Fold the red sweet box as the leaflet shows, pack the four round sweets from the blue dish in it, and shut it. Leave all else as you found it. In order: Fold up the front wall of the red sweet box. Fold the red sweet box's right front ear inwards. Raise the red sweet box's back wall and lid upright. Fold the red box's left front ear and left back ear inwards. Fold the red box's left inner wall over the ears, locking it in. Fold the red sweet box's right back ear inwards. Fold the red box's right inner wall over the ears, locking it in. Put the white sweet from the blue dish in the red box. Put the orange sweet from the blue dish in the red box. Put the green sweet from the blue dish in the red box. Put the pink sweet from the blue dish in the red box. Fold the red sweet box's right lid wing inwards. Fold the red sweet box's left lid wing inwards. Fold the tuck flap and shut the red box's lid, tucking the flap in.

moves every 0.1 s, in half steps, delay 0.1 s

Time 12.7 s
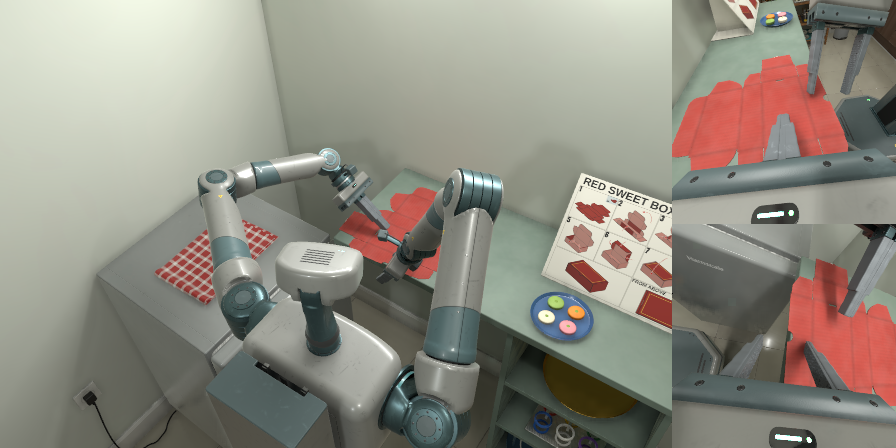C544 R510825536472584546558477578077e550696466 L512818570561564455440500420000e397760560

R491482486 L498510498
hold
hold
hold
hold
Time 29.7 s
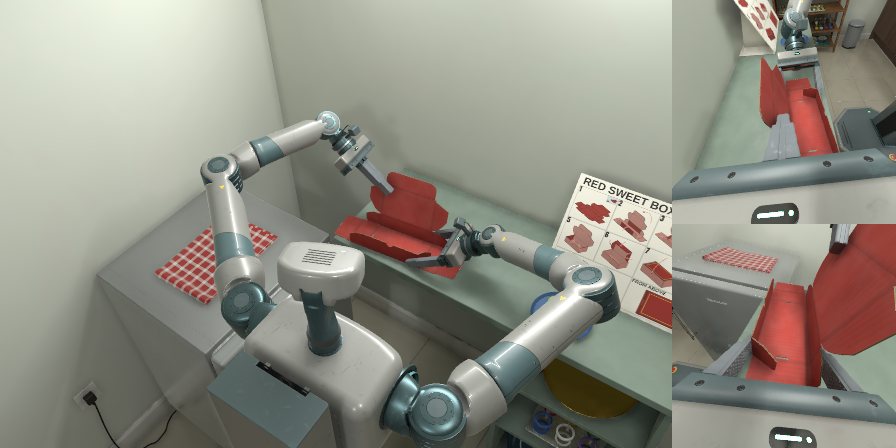C544 R533823551428554544552500585103e613754449 L517791581564565458447498415000e402749560

L407512478
L385516465
L385534473
L389552484
L397568494
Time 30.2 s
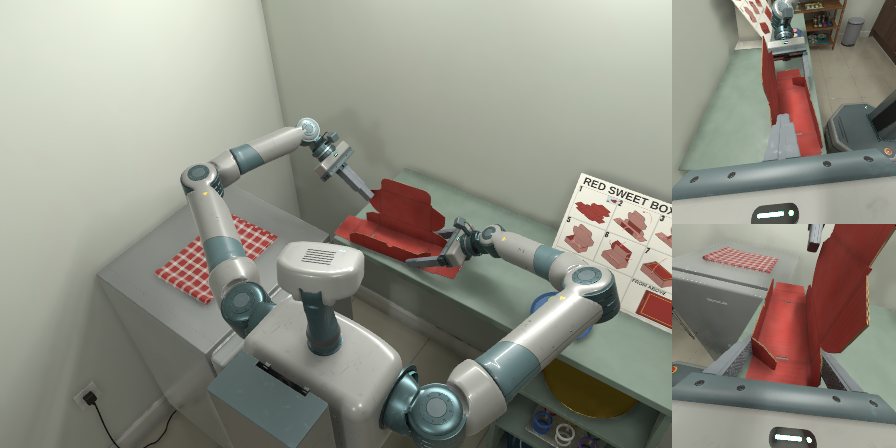C544 R533823551428554544552500585103e613755449 L499795579565565459448499415000e389752556

L406580498500502500540
L433594498497502497540e461536481
L464604496495502493540
L491590494495500493540
L506568491497500495540
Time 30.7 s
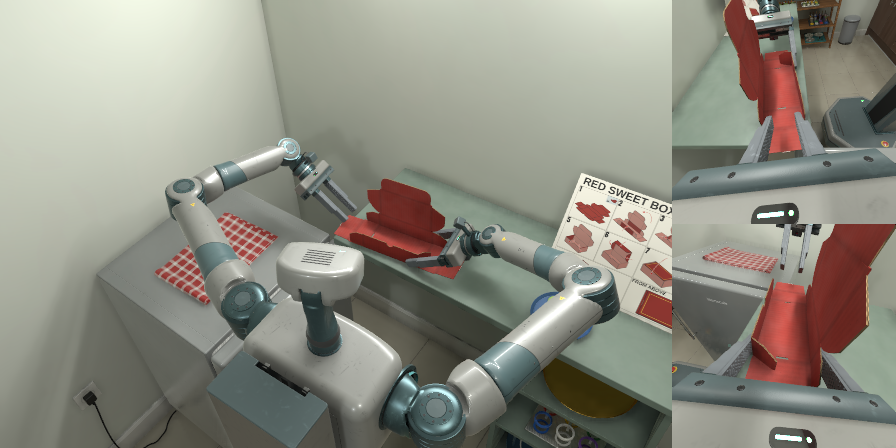C544 R533823551428554544552500585103e614755449 L485812579566562458447498415054e377759551

L508536492498500498540
L506516493500500500538
hold
hold
hold
L515506497499500496500
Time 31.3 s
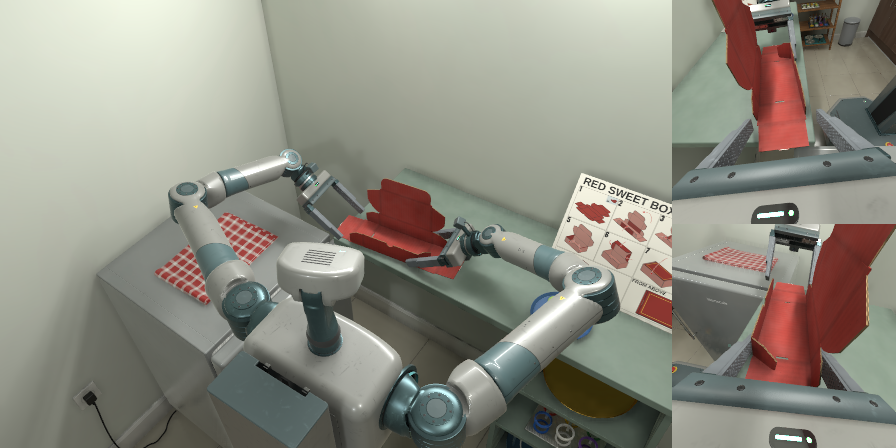C544 R533823551428554544552500585103e613755449 L486819578567561457447498415118e377763552

L528512494498500489500
L535516491
L531512488499500494486
L523504489
L514500491500500500474
